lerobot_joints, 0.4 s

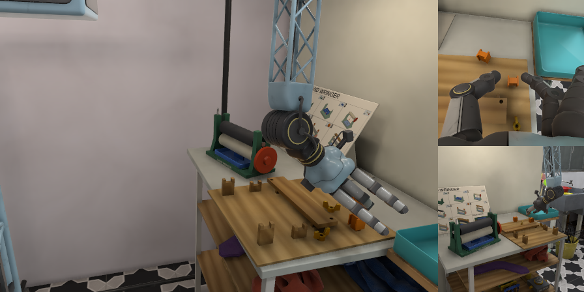R joints -17 77 -9 110 7 -54 100, 746 61 94, 74 -1 -67, 2 -100 4, 42, tips 0 -34 176, 30 125 157, 0 31 178, -30 125 157. Torso joints 866. Camera 203 -541 471, 28 90 -33, 96 -29 3
{"j1.pos": -17.1, "j2.pos": 77.1, "j3.pos": -9.3, "j4.pos": 110.4, "j5.pos": 6.7, "j6.pos": -53.6, "j7.pos": 100.2, "grip.pos": 27, "thumb_x.pos": 0.0, "thumb_y.pos": -33.6, "thumb_z.pos": 175.6, "index_x.pos": 30.3, "index_y.pos": 124.6, "index_z.pos": 157.1, "middle_x.pos": 0.0, "middle_y.pos": 31.3, "middle_z.pos": 178.1, "ring_x.pos": -30.3, "ring_y.pos": 124.5, "ring_z.pos": 157.1, "t1.pos": 866.1}

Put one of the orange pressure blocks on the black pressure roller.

{"j1.pos": -15.8, "j2.pos": 77.1, "j3.pos": -9.3, "j4.pos": 109.9, "j5.pos": 5.1, "j6.pos": -52.8, "j7.pos": 100.7, "grip.pos": 27, "thumb_x.pos": 0.0, "thumb_y.pos": -33.7, "thumb_z.pos": 175.3, "index_x.pos": 30.3, "index_y.pos": 125.2, "index_z.pos": 156.6, "middle_x.pos": 0.0, "middle_y.pos": 31.6, "middle_z.pos": 178.1, "ring_x.pos": -30.3, "ring_y.pos": 125.2, "ring_z.pos": 156.6, "t1.pos": 866.0}
